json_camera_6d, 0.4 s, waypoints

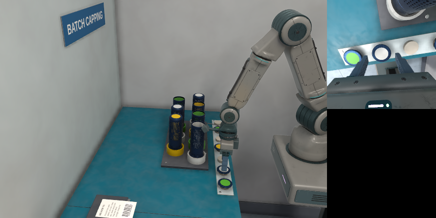R 246 216 1179, 0 90 43, 20 -42 89, 67. Base. Camera 756, 0 -90 -43
{"arm": {"position": [0.246, 0.216, 1.179], "rotation": [-0.980, -0.087, 0.181, 0.201, -0.417, 0.886], "gripper": 0.067}, "base": [0.000, 0.000, 0.000]}

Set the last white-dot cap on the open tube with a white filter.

{"arm": {"position": [0.245, 0.238, 1.189], "rotation": [-0.980, -0.087, 0.181, 0.201, -0.417, 0.886], "gripper": 0.067}, "base": [0.000, 0.000, 0.000]}
